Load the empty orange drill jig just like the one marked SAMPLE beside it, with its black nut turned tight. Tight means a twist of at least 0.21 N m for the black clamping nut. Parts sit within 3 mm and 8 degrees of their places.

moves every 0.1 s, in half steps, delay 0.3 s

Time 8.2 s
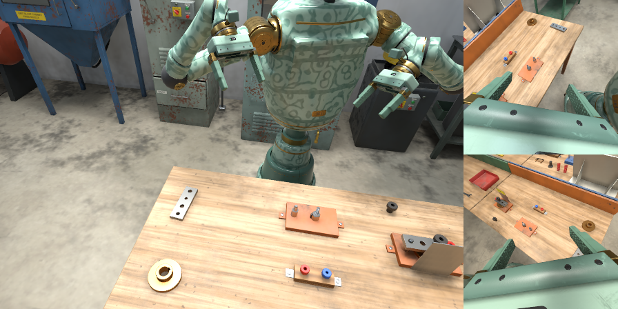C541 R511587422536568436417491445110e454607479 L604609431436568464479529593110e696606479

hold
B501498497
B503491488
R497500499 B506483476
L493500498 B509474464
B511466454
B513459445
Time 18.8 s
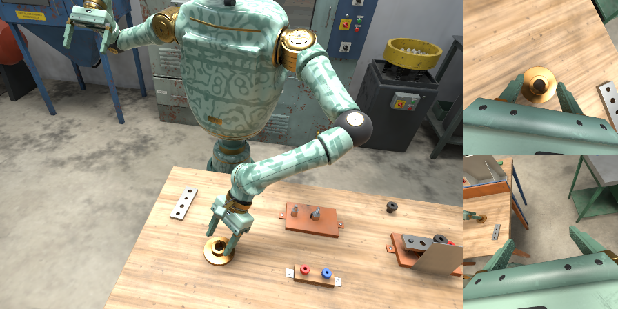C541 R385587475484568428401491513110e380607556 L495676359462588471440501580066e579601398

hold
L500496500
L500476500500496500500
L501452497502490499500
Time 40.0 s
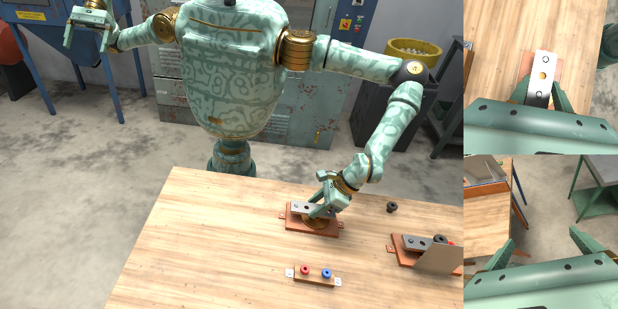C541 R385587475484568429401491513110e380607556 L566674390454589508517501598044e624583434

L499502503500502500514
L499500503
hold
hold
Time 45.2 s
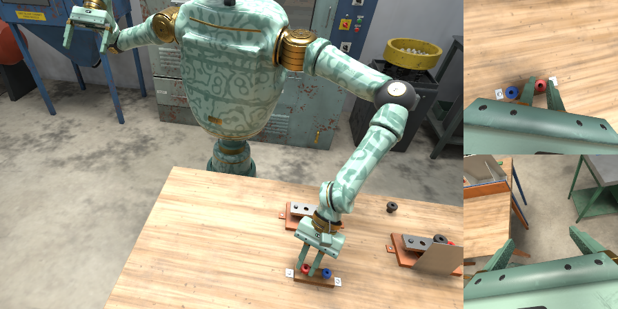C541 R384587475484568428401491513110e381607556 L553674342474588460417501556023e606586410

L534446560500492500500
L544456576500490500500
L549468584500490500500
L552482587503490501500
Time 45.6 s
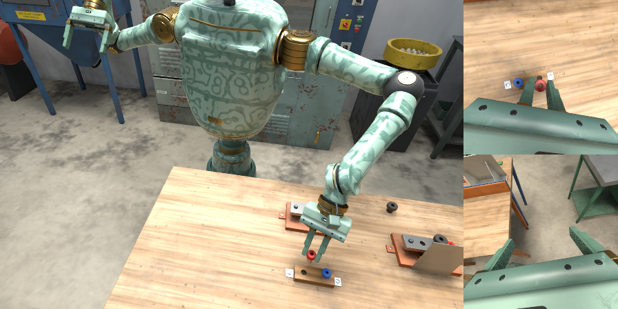C541 R384587475484568428401491513110e381607556 L558662349476588459415501553023e615582420

L553490589503488501500e545508603
L553498589502488499500e536508602
L551504588500488500500e530506602
L544512576500490500500e518500587
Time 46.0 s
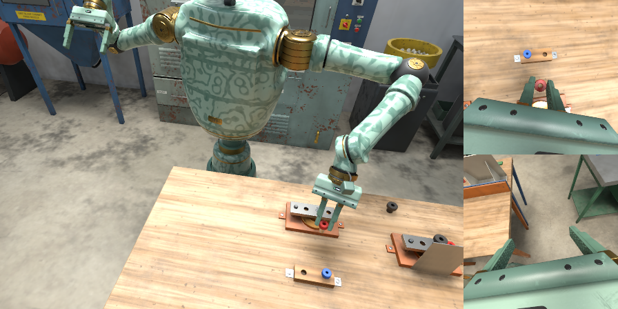C541 R385587475484568428401491513110e380607556 L569657368479588457411501545023e627583441

L533522558502492499500e511500562
L520530531
L505530509
L500520500
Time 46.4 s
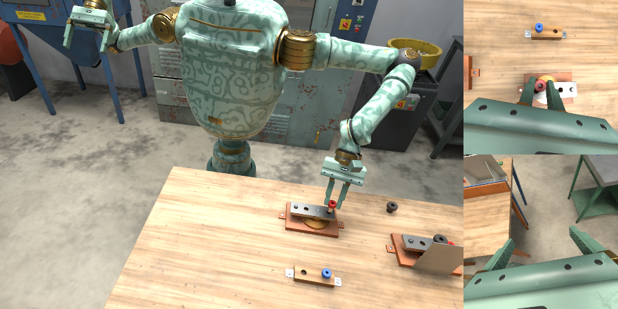C541 R385587476484568428401491513110e380607556 L579660385483588456408501538023e631584460

hold
hold
hold
L501502502499500503500
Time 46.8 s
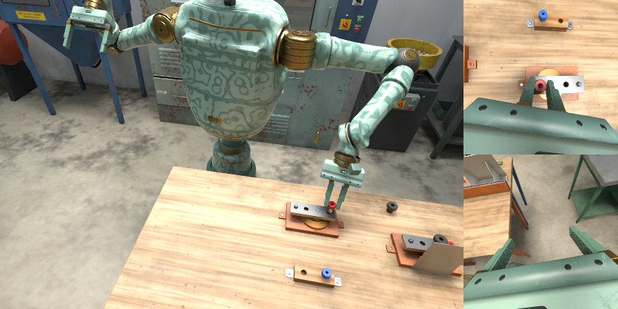C541 R385587475484568429401491513110e381607556 L579664386483588456408501538023e631584459

L501506502
L501508502
L500508500
L500510500
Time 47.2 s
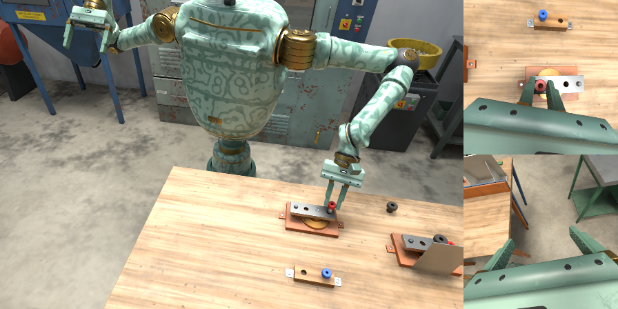C541 R385587475484568428401491513110e381607556 L579665386482588456407500538023e631584459

L500512500
L501510502
hold
hold
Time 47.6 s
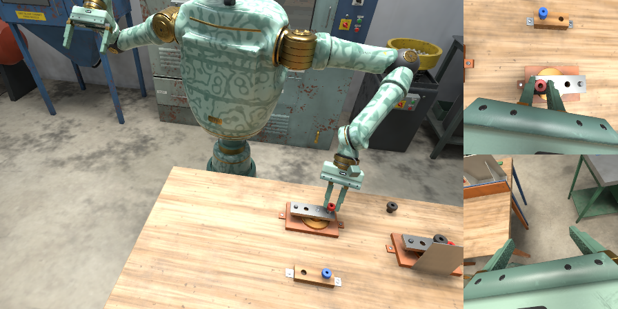C541 R384587476484568428401491513110e381607556 L579667386482588455408500538023e631585458

L501506502502498499510
L501506502502498499508
hold
hold
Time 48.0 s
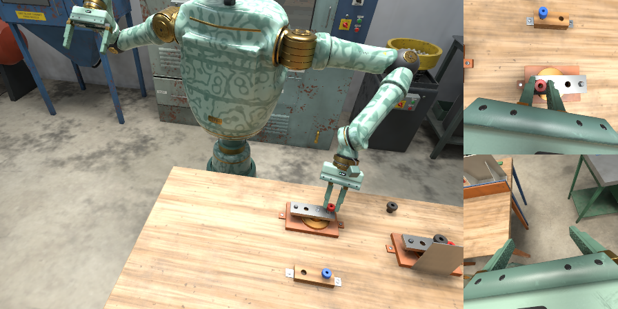C541 R384587476484568428401491513110e381607556 L579668386482588456407500537033e631585458

L500498500506500498500
L500496500514500493500
L503494501526500489500
L503492503537500485500
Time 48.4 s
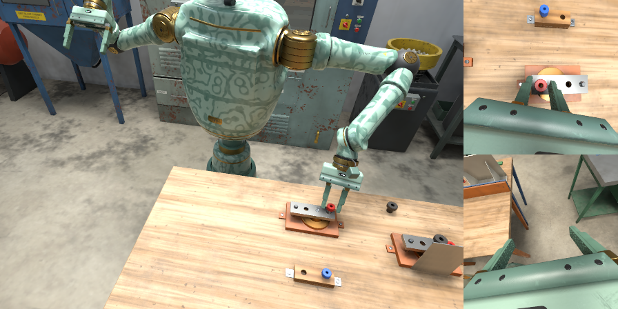C541 R385587476484568428401491513110e381607556 L579668386483589457407500537033e631585457

L502488506543500483500
L502488506541500483500
L501490504533502486500
L501492502524502489500
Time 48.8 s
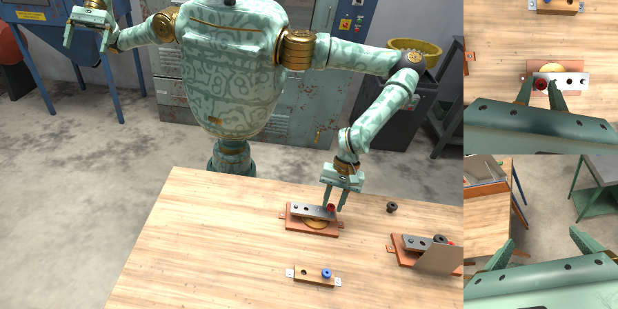C541 R385587475484568428401491513110e381607556 L580666387493598481407501537031e628582445

L501494502514500493469
hold
hold
hold
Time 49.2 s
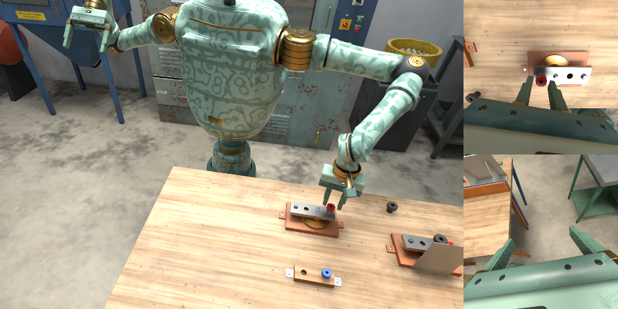C541 R385587475484568428401491513110e381607556 L580664387501600500408501538011e625581436

L500504500
L500512500
L500516500
L501518502
L501524502
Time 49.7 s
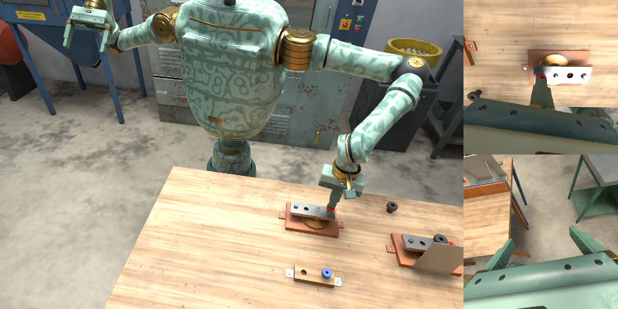C541 R385587475484568428401491513110e381607556 L580665387501600500408501538000e625581435

L503528501
L503530501
L501532502
L501528502
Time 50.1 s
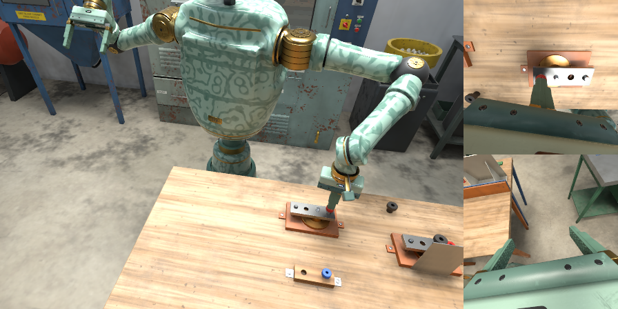C541 R384587476484568428401491513110e381607556 L580667387501600500408501538000e624582434

hold
hold
hold
L503504501
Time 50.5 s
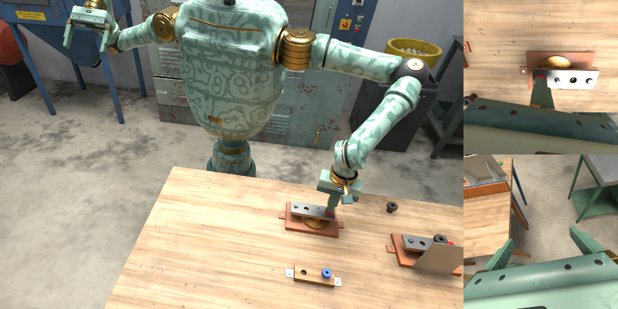C541 R384587476484568428401491513110e381607556 L580669387501600499408501538000e624582433

L505488502503498501510
L518472504500490500507
L539464509500480500512e520498544
L566474517500466500500e526500561
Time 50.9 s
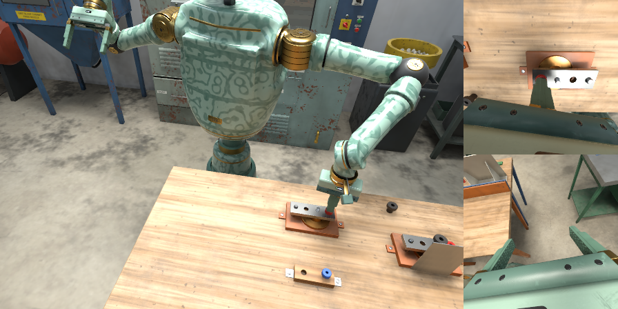C541 R384587475484568428401491513110e381607556 L580669387501600500407501538000e624582434

L585486518500456500515e526500572
L594496520500452500500
L595502521500452500514
L597506521500452500500
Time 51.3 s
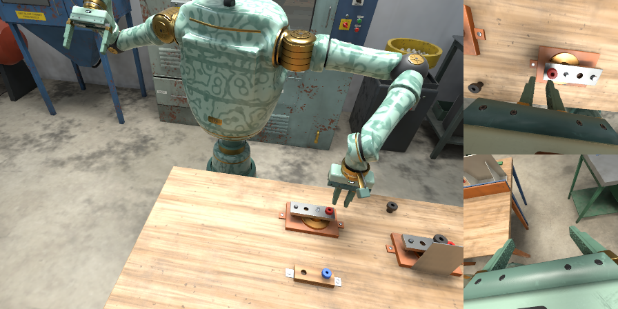C541 R384587476484568428401491513110e380607556 L591663390501600500402501519036e629581447

L595510521500452500500e507506550
L595518521499452498500e505512543
L591524518499454498500
L585534518500456500500
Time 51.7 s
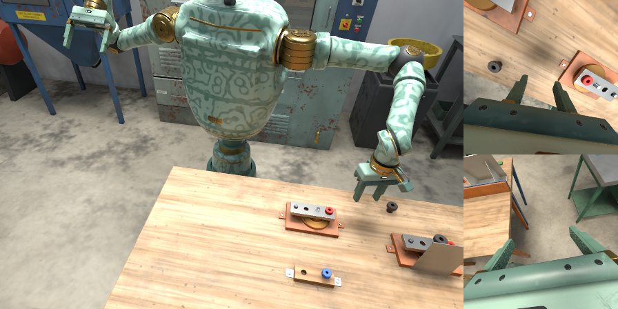C541 R384587476484568428401491513110e381607556 L612664394500600500402500482051e631582459

L571540515500464500500
L546540509499476498500
L520532503499490498500e499518498
L507518502e500510500
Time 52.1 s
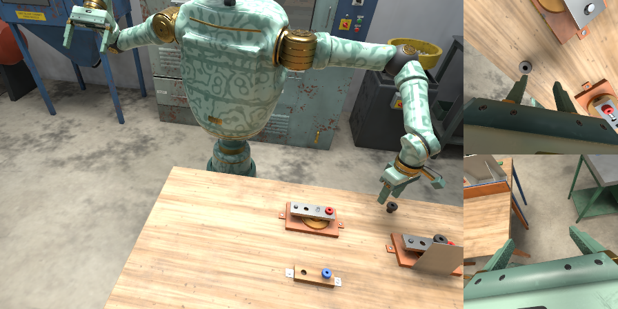C541 R385587475484568428401491513110e380607556 L632670399499600500414500449051e632584464

Le501502502
hold
hold
L503510503500498500500
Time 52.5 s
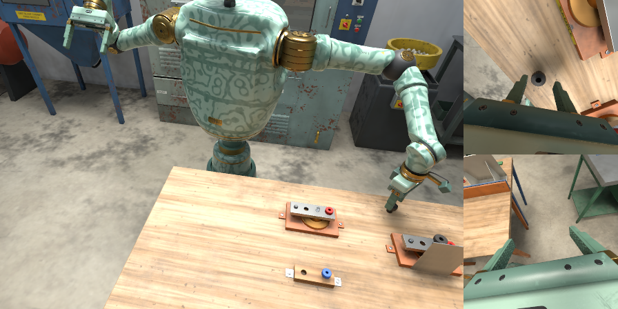C541 R384587475484568428401491513110e380607556 L636676400500600500418500443051e631587463

L506520506
L506522504
L503522503
L500514500
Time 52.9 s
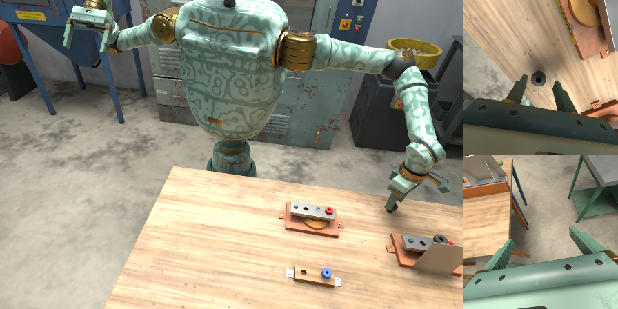C541 R384587475484568428401491513110e380607556 L636678400500600500418500443051e631587463

hold
L500498500499500498500
L500498500499500498460
L501500502500500500460
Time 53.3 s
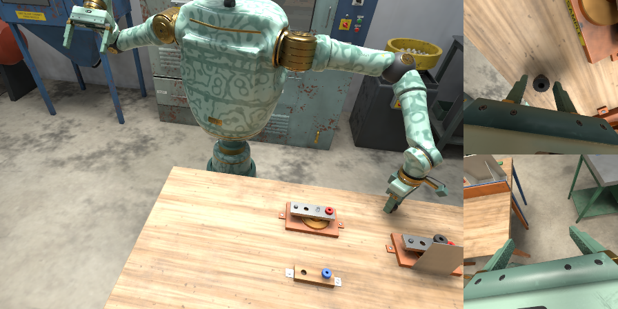C541 R385587475484568428401491513110e380607556 L637682401500600500418500443051e631588462

L500500500500500500465
hold
hold
hold
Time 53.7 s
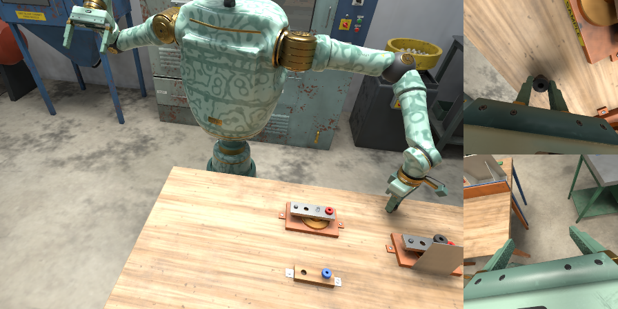C541 R385587475484568428401491513110e380607556 L637681401501600500418501442031e631588462

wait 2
L496478501
L487454500500496500500
L462440494501484502500e502486518
L437436489501472502500e500492513
L418446485500464500500
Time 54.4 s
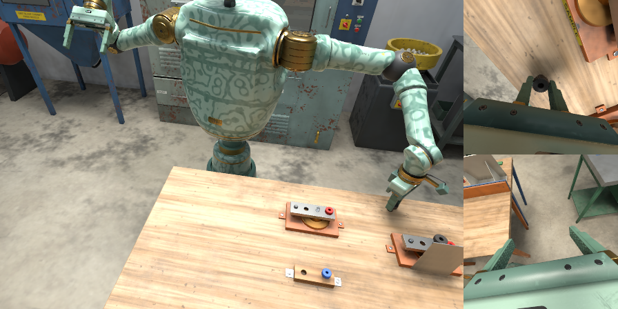C541 R385587475484568428401491513110e380607556 L636676401501600500419501441031e632586464

L407460484500460500500
L400468482500456500500
L400474482501456502500
Re501500502 L398480483501454502500e494512453
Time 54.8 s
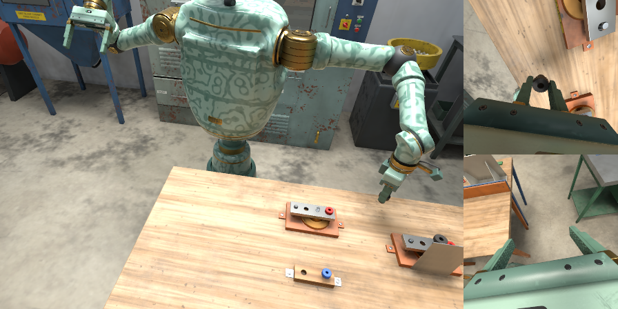C541 R385587475484568429401491514110e380607556 L619665398501600500437500423031e632584464

L398486483501454502500e489516446
L398488481500454500500
L398490481500456500500
L403496484501458502500
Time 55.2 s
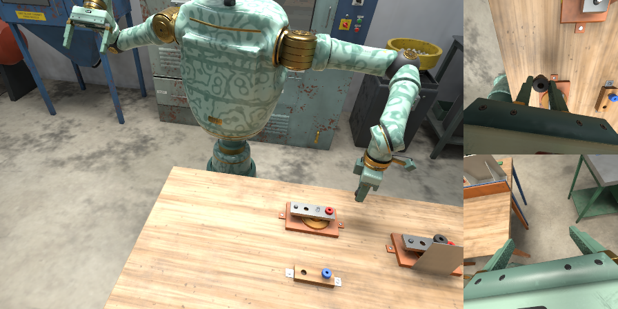C541 R385587475484568429401491513110e380607556 L597660394501600500467500406031e630586454

L412502485501460502500
L441512489501472502500
L473520495501488502500
L491516499
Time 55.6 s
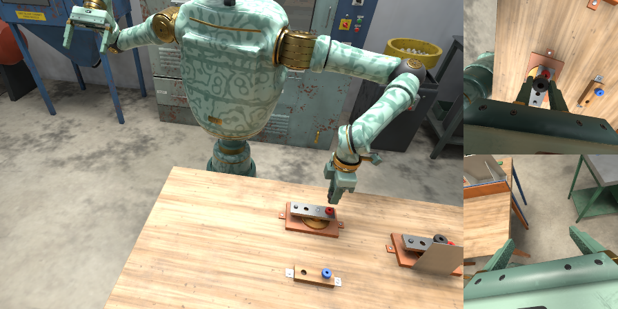C541 R385587475484568429401491513110e381607556 L575660390501600500498500400031e625584437

L498504501498498501500
hold
L501498502500500500500
hold
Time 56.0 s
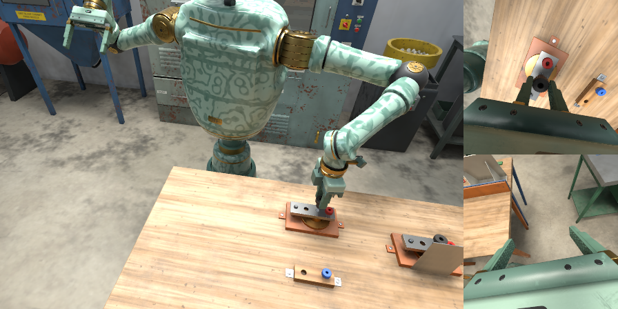C541 R385587475484568428401491513110e381607556 L571663389500600500504500400031e623583433

L502504499
L502506499
L500508500
L498510501
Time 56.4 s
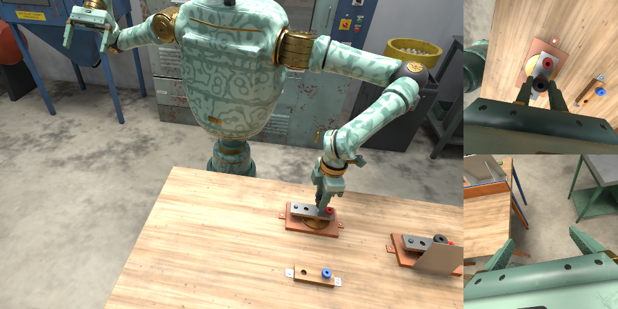C541 R385587475484568428401491513110e381607556 L572663389500600500504500400031e623583433

L500512500
L500514500
L500510500
hold
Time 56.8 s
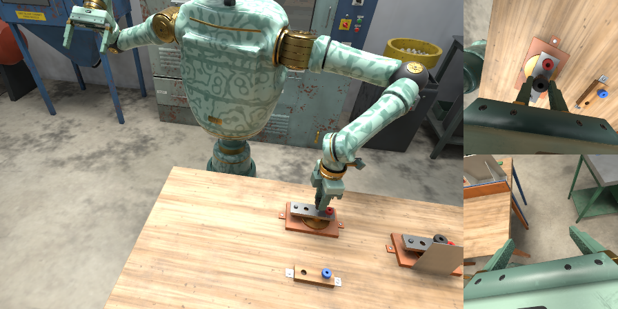C541 R385587475484568428401491513110e381607556 L571666389500600500504500400031e623583432

hold
hold
hold
hold
Le499494492
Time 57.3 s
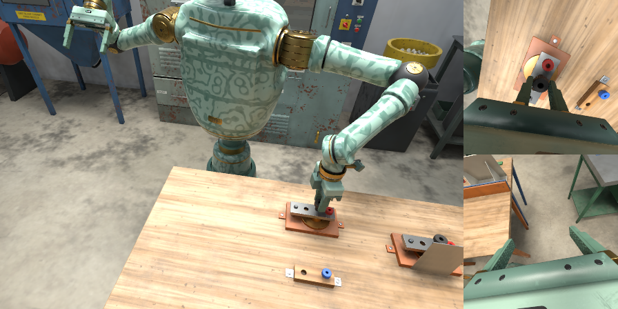C541 R385587476484568428401491513110e381607556 L571666389500600500504500400031e622583431

hold
L501504502
hold
Le498498494
Le498498494
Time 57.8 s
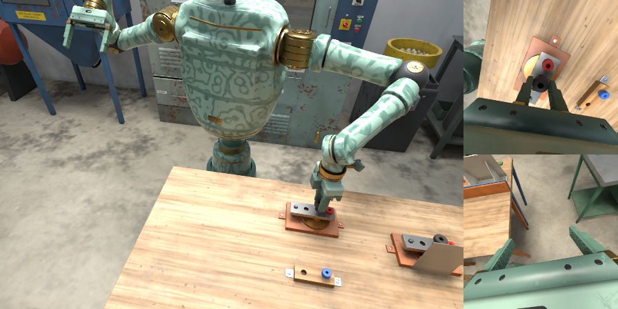C541 R385587476484568428401491513110e381607556 L571666389500600500504500400031e622582431

Le496498495
Le499500496
L499506503e499500496
Le499500496
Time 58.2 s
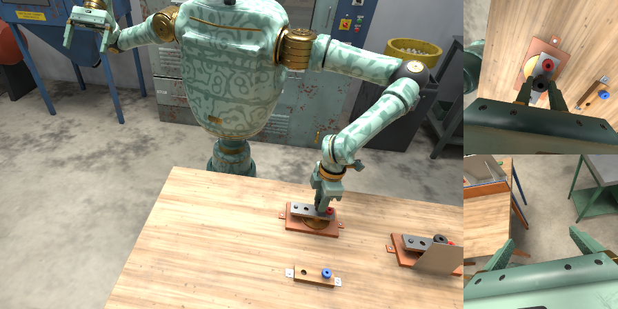C541 R385587476484568428401491513110e381607556 L571666389501600500504500400031e622582431

Le499500498
Le499500498
Le499500498
Le499500498
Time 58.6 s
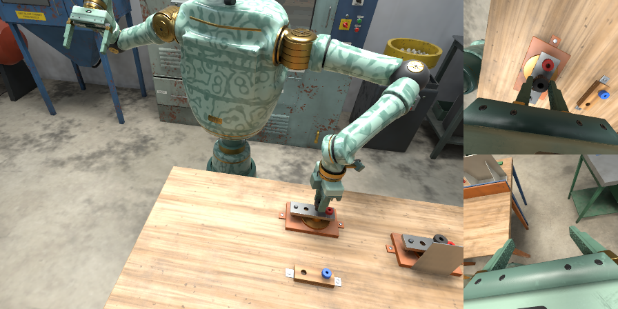C541 R385587476484568428401491513110e381607556 L571666389501600500504500400031e622582430

Le499500498
Le499500498
Le499500498
Re500500500 L501506502e488462479
L501506502503502501500e487454477
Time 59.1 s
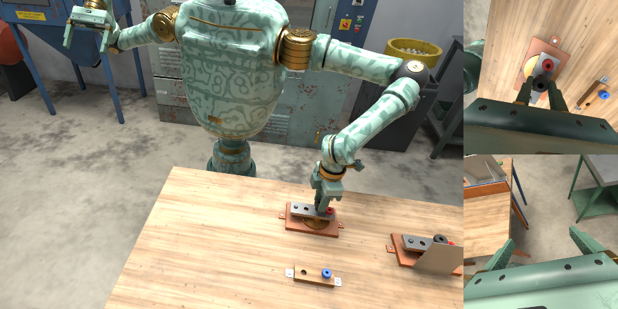C541 R385587476484568428401491513110e381607556 L571666389501600500504500400031e622582430

L501504502502540499500e484454474
L499504503500588500500
L499504503499636498500
L498504501499670498500
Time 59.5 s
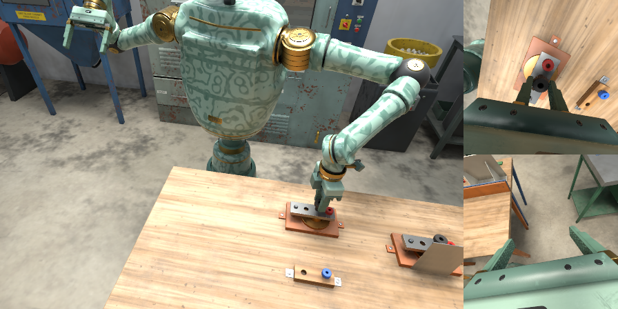C541 R384587476484568428401491514110e381607556 L572666389500600500504500400031e622580430

L498504501499686498500
L499502503497680499500
L501502502497648499500
L501502504500622500500
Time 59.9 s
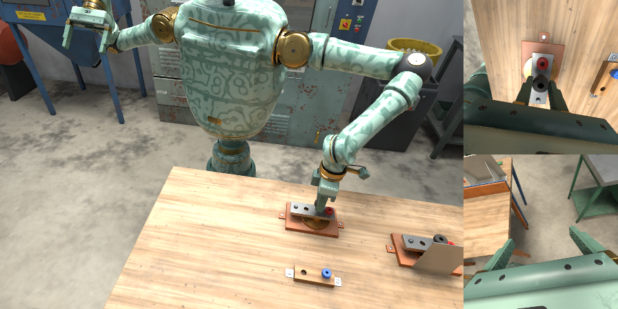C541 R384587475484568428401491514110e380607556 L571666389500600500443500418031e620574427

L501502504500618500500
L501502504500616500500
L501502504500618500500
L501502504498618501500
